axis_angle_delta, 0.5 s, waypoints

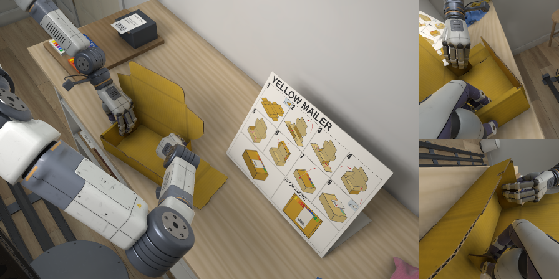R 465 -127 897, 55 15 -82, -26 97 0, 0, tips 14 40 124, 18 52 126, 5 53 125, -12 53 122, -28 49 109. L 374 86 901, -11 -8 -99, -25 97 -5, 15, tips 15 -42 123, 22 -72 128, 3 -73 128, -14 -70 123, -19 -32 65. Base. Camera 72 -798 1907, 38 51 -77, 80 -60 0

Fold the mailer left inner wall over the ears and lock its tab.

right position: 0.2 -0.2 -0.5; rotation: -0.18 0.89 -0.41 0.8; thumb: 0.7 2.5 -1.1; index: 0.1 -1.6 -0.7; middle: 0.0 -0.5 -0.2; ring: 0.0 -0.4 -0.2; little: 0.2 -0.1 -0.1
left position: -0.3 0.1 -0.9; rotation: 0.17 0.98 0.08 1.9; gripper: 0.0; thumb: 0.0 -0.4 -0.2; index: -0.2 2.0 -0.5; middle: 0.2 2.0 -0.7; ring: 0.2 1.0 -0.2; little: 0.1 -0.2 0.4
base: 0.0 0.0 0.0
